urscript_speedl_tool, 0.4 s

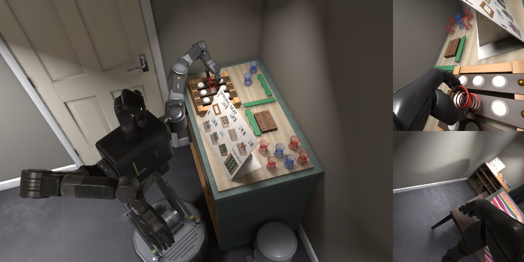R -216 1143 447, 0 100 0, 68 0 -73, 96, tips 15 -12 123, 21 106 124, 4 106 125, -13 107 122, -28 104 102. L -9 1453 1532, 0 100 0, -78 0 63, 40, tips 15 -20 124, 23 -75 125, 6 -75 125, -10 -43 56, -22 -42 51. Base. Camera 1607, -6 79 61, 100 8 0

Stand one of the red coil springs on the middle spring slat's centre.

speedl(in_tool([0.000, 0.000, 0.000, 0.00, 0.00, 0.00]), a=5) # right
rq_move(0) # right
set_thumb([0.000, 0.000, 0.000]) # right
set_index([0.000, 0.000, 0.000]) # right
set_middle([0.000, 0.000, 0.000]) # right
set_ring([0.000, 0.000, 0.000]) # right
set_little([0.000, 0.000, 0.000]) # right
speedl(in_tool([0.003, -0.002, 0.021, 0.02, 0.00, 0.00]), a=5) # left
rq_move(188) # left
set_thumb([0.000, 0.000, 0.000]) # left
set_index([0.000, 0.000, 0.000]) # left
set_middle([0.000, 0.000, 0.000]) # left
set_ring([0.000, 0.000, 0.000]) # left
set_little([0.000, 0.000, 0.000]) # left
set_base([0.000, 0.000, 0.000])
